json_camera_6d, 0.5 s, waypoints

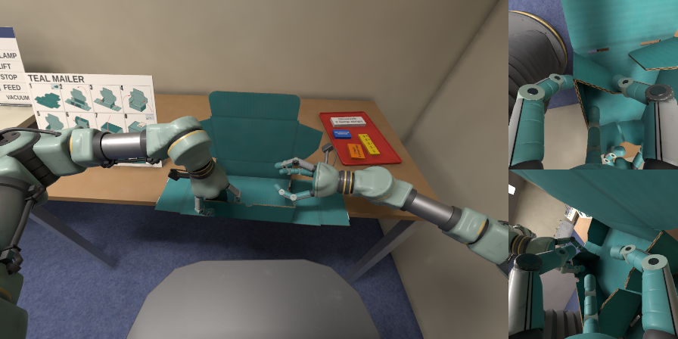R 76 17 583, -93 -10 35, 19 70 69, 52, tips 0 -35 146, 29 18 147, -31 12 146. L -92 87 576, 15 59 79, -31 -73 60, 56, tips 0 37 147, 31 -18 147, -31 -16 147. Base. Head -1 47. Camera 1340, 0 -68 -73
{"right": {"position": [0.076, 0.017, 0.583], "rotation": [0.310, -0.712, 0.630, 0.188, 0.695, 0.693], "gripper": 0.052, "thumb": [0.000, -0.035, 0.146], "index": [0.029, 0.018, 0.147], "middle": [-0.031, 0.012, 0.146]}, "left": {"position": [-0.092, 0.087, 0.576], "rotation": [-0.937, 0.340, -0.077, -0.315, -0.732, 0.604], "gripper": 0.056, "thumb": [0.000, 0.037, 0.147], "index": [0.031, -0.018, 0.147], "middle": [-0.031, -0.016, 0.147]}, "base": [0.000, 0.000, 0.000], "head": [-0.009, 0.821]}

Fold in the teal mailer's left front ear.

{"right": {"position": [0.075, 0.031, 0.596], "rotation": [0.309, -0.693, 0.651, 0.160, 0.713, 0.683], "gripper": 0.074, "thumb": [0.000, -0.035, 0.146], "index": [0.035, 0.047, 0.145], "middle": [-0.033, 0.026, 0.146]}, "left": {"position": [-0.107, 0.061, 0.554], "rotation": [-0.870, 0.475, -0.130, -0.426, -0.592, 0.684], "gripper": 0.056, "thumb": [0.000, 0.035, 0.146], "index": [0.031, -0.018, 0.147], "middle": [-0.031, -0.020, 0.147]}, "base": [0.000, 0.000, -0.001], "head": [-0.009, 0.821]}
